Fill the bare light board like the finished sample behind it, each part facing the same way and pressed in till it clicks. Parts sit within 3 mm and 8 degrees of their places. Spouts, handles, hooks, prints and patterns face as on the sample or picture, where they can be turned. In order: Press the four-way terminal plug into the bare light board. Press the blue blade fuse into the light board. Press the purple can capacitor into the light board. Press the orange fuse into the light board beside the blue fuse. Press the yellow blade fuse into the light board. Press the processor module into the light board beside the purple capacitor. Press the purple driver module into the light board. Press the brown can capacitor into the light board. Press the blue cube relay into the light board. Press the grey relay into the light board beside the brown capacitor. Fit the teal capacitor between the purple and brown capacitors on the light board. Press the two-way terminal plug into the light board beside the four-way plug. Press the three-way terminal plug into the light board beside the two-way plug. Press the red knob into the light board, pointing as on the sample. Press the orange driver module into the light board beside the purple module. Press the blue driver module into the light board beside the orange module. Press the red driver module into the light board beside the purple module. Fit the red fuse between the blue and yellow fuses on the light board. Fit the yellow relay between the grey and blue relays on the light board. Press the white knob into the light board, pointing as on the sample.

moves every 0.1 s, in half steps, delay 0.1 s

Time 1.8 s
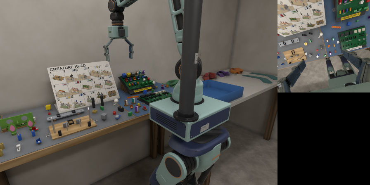C518 R471534498500600500581500558138e537446443

R480544500500500500460
R469566497500498500460
R460576496500498500460
R455576496500498500460
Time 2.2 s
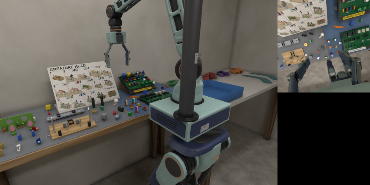C518 R467543498500600500581500559105e531448445

R455576496501498501460
R455578496501498501460
R455576496501498501465
R452578496
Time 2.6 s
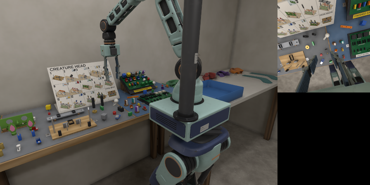C518 R457560497500600500580500560047e519452449

R453576495501498501500
R455574496
R455576496500496500500
R455578496
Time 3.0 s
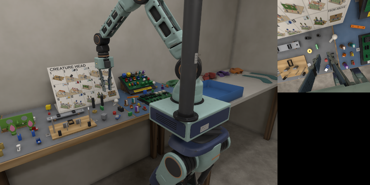C518 R447577496501600500580499561027e506459452

R459576498500498503500
R466568497
R476552498
R486532500
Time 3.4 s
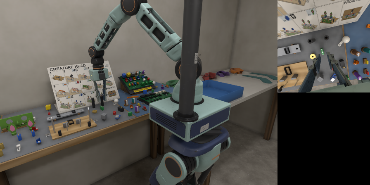C518 R438593496501600500578500562027e495469456

R496512499
R500502500
hold
hold
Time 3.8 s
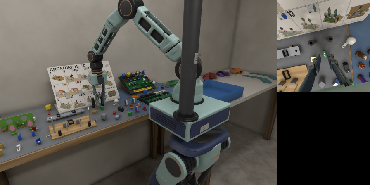C518 R436597495500600500579500562027e493472457

hold
R504504501
R506510503
R504522501500498500500
R501530501
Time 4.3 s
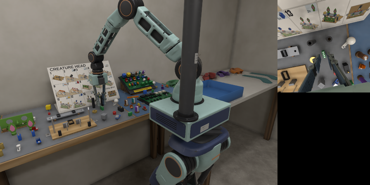C518 R437599496500600500578500562027e493472458

R500526500
R500514500
R500506500
hold
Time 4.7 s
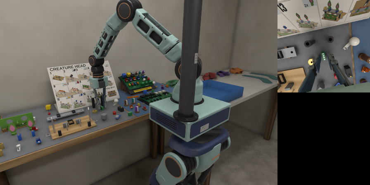C518 R437603496500600500578500563027e491474459

hold
hold
R500500500500500500474
hold
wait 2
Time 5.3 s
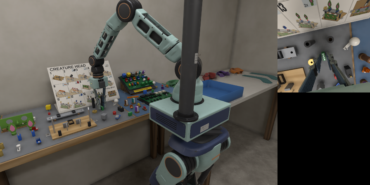C518 R437604496500600500578500563018e491474459

hold
hold
hold
hold
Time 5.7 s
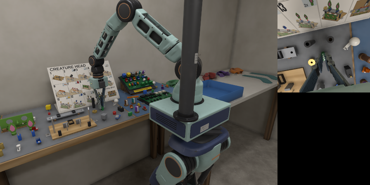C518 R437604496500600500578500563011e491474459

R503490500500502500500e500496489
R508474503e507486487
R527450510500510500500e528468489
R559422524500524500500e555446488
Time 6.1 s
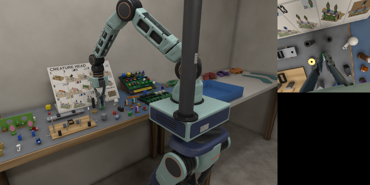C518 R438601496500600500579500562011e491473457

R591402534500536500500
R615396545499544499500
R629406551499550499500
R632422548497552497500
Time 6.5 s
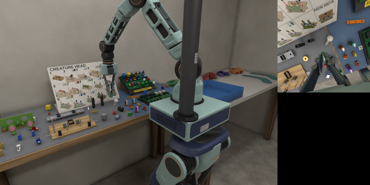C518 R456582503499600501591501541011e507459454

R634446546499552496500
R634476546500552497500
R634494546500552497500
R632500545500550497500
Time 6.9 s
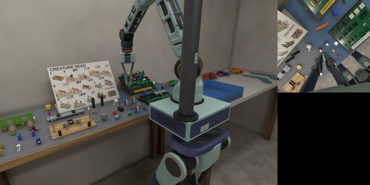C518 R484570514499600500600501504011e524451452

R629502542500550497500
R635502542500552500500
R634500541500550500500
R632500536500550497500
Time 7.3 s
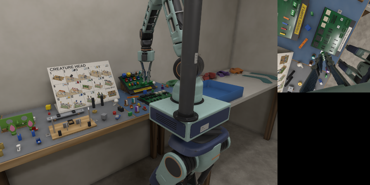C518 R513570523499600500594501466011e532449454

R631500535500550497500
R631500535501550499500
R622500532501546499500e499512534
R607502527500540497500e495514538
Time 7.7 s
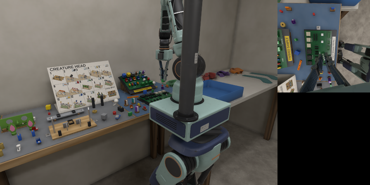C518 R541570531499600500574501433011e536450460

R577510520500528497500
R541526511500516497500
R513532504
R500528500
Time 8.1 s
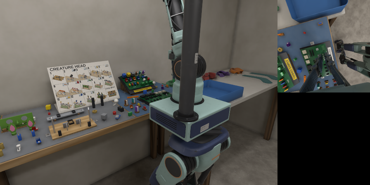C518 R559573536500600499557500418011e535453468

R499516499
R500506500
hold
hold
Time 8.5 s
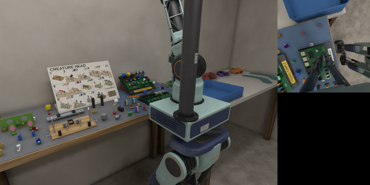C518 R559577536500600500557499418011e534454470

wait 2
R500504503501500501500
R501518504503502503500
R501574504
R499622504
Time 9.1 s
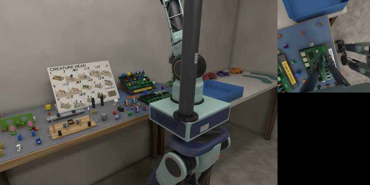C518 R559580537499600501557501418011e535454471

R500596503
R501542499
R500514497
R500520497
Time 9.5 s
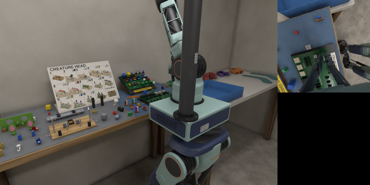C518 R559596537499600501557502418011e533461483

R499528499
R499534499
R499540499
R499544499
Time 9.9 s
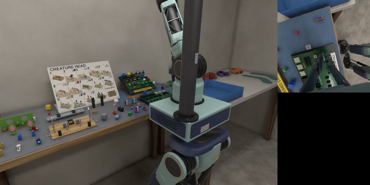C518 R559596537498600502557503418011e534461484

hold
R500504506500500500500
hold
hold
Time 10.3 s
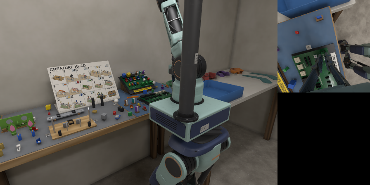C518 R559596538498600503557504418011e534461483

hold
R501504499497500500500
R501502499
R500500497
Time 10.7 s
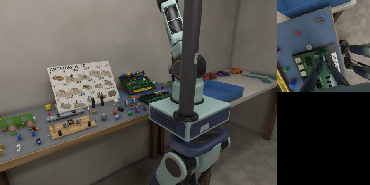C518 R559596538498600502557503418011e534461483

hold
R499494499
R500488500
R500476500
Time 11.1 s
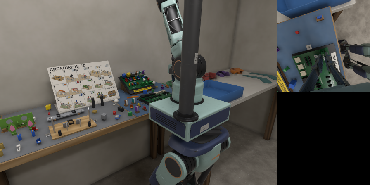C518 R559596537498600502557503418011e534461483

R500468497
R500462497499500499500
R500458497
R499456499
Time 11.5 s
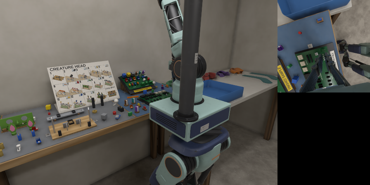C518 R559588537499600502557502418011e534458478

R500458497
R500462497
R501466499499500499500
R499476499
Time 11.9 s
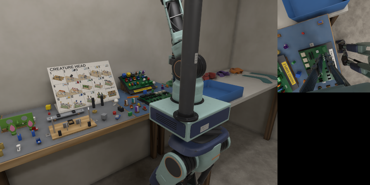C518 R559579537499600501557502418011e535455472

R499486499
R500494500
R501498501
hold
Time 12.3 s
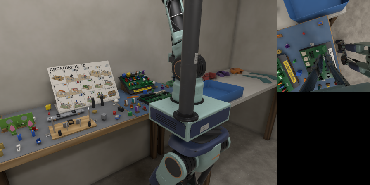C518 R559576536499600501557501418011e536453470

hold
hold
R499504501497498500500
R499508504496498499500
R499510504496500496500
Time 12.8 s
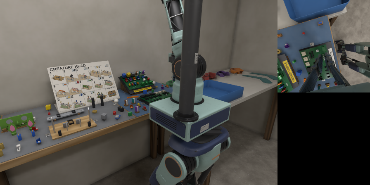C518 R559577537499600500557500418011e535454470

R500520503496500496500
R501572501
R503618500
R501594499
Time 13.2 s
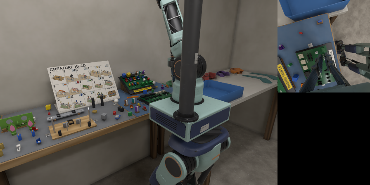C518 R559588537502600497557496418011e532458477

R500540497
R500514497
R499518501
R499524501
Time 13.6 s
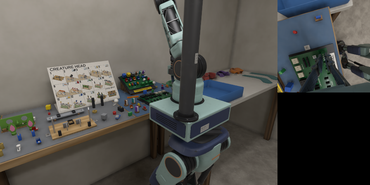C518 R559597537502600498557497418011e532463485

R500528500
R499528501
R499530501
hold
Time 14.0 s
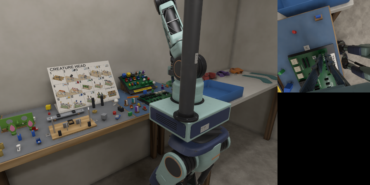C518 R559598537501600498557498418011e532464486

hold
R499514501
R499500501
R499496501
hold
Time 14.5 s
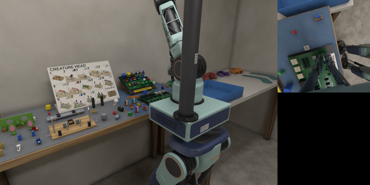C518 R559598537502600497557497418011e532463485

hold
R499496501500500500522
hold
R500498500
hold
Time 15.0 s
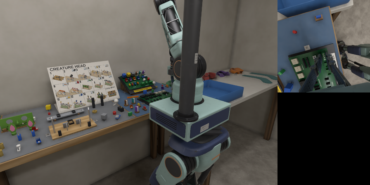C518 R559598537502600497557497418022e532463485

hold
hold
R500492500
R500478500
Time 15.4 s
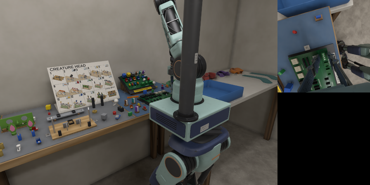C518 R559598537502600497557497418033e532463485

R500454500
R500426500
R500412500
R500410500
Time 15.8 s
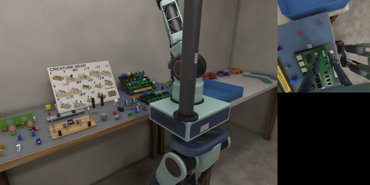C518 R559585537502600498557497418033e532459479

R503432497
R510460496e503488480
R533484494
R565498487500500500500
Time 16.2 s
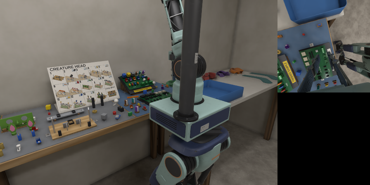C518 R561573536502600498557497418033e535453469

R595512498501500501500
R613528522
R605548554501500501500
R583566581
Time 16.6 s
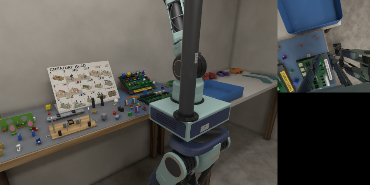C518 R582577539501600498557498418033e540456477

R555576580503498500500
R530580560
R511564534
R501542516
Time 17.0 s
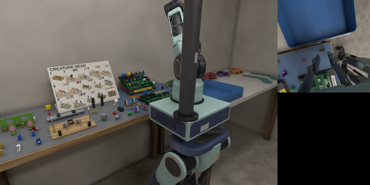C518 R593593553499600498558499418033e547470497

R499522504
hold
hold
hold
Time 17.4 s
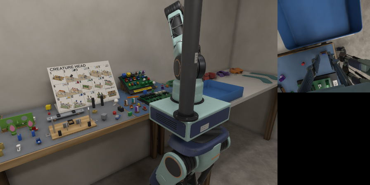C518 R593597554500600500558500418033e548474501

hold
hold
R497506500500502500500
R497512500
R500522500
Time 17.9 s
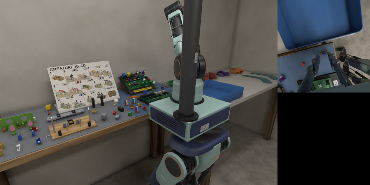C518 R592598554500600500557500418033e548474501

R500530500
R500526500
R500516500
hold
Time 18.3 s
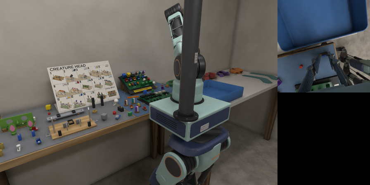C518 R592603554500600500557500418033e549476503

hold
hold
R500500500500502500467
hold
R500500500500500500500
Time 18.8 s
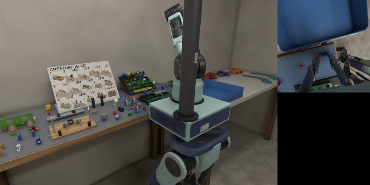C518 R592604554500600500557500418032e549477503

hold
hold
hold
hold
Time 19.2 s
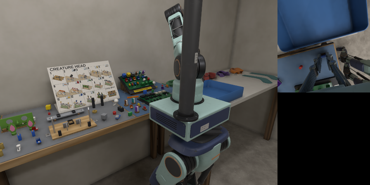C518 R592604554500600500557500418019e549477503

hold
R500492500
R499478499
R496458484
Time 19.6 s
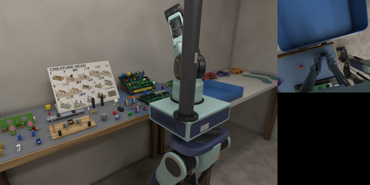C518 R592603554500600500557500418018e549476503

R489440460
R479446429
R466472402
R450492387e476446426
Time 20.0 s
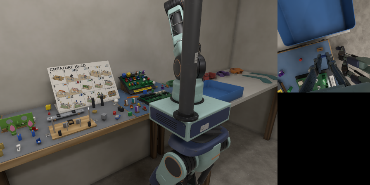C518 R590592546500600500557500418018e546467493

R434500388e473452423
R417502402
R398502417
R385502441
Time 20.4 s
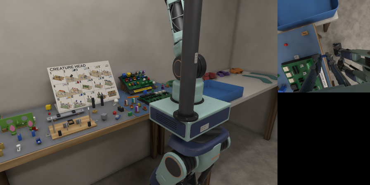C518 R576591522500600501557500418018e541455476

R376502469
R369500493499498501500
R368498513
R381500523
